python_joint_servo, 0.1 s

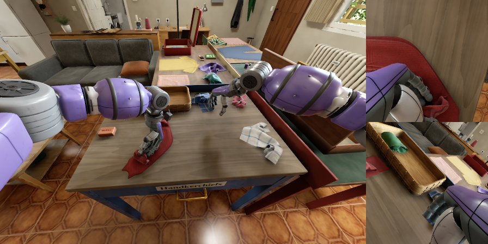R joints 105 52 -77 93 70 -56 19, 611 -200 908, 0 0 -100, 91 42 0, 52, tips 15 13 124, 21 80 125, 4 81 125, -13 81 121. L joints 117 19 -109 77 98 -93 14, 452 122 838, -63 59 -50, -37 34 86, 30, tips 15 -23 124, 22 -69 126, 4 -67 125, -13 -71 122. Torso joints 385. Base. Head -5 45. Camera 181 -7 1267, 70 -6 -71, -9 -100 0
right.servo_j([1.836, 0.909, -1.352, 1.629, 1.225, -0.974, 0.326])
right.gripper.move(0.052)
right.move_thumb(0.015, 0.013, 0.124)
right.move_index(0.021, 0.080, 0.125)
right.move_middle(0.004, 0.081, 0.125)
right.move_ring(-0.013, 0.081, 0.121)
left.servo_j([2.041, 0.329, -1.897, 1.338, 1.702, -1.615, 0.239])
left.gripper.move(0.030)
left.move_thumb(0.015, -0.023, 0.124)
left.move_index(0.022, -0.069, 0.126)
left.move_middle(0.004, -0.067, 0.125)
left.move_ring(-0.013, -0.071, 0.122)
torso.move(0.385)
base.move(0.000, 0.000, 0.000)
head.move(-0.087, 0.786)

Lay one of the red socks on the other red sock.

right.servo_j([1.836, 0.908, -1.352, 1.627, 1.226, -0.974, 0.325])
right.gripper.move(0.053)
right.move_index(0.021, 0.081, 0.125)
right.move_ring(-0.013, 0.080, 0.122)
left.servo_j([2.042, 0.321, -1.893, 1.325, 1.705, -1.621, 0.234])
left.gripper.move(0.045)
left.move_thumb(0.015, -0.017, 0.124)
left.move_index(0.021, -0.077, 0.125)
left.move_middle(0.004, -0.079, 0.125)
left.move_ring(-0.012, -0.077, 0.121)
head.move(-0.087, 0.789)
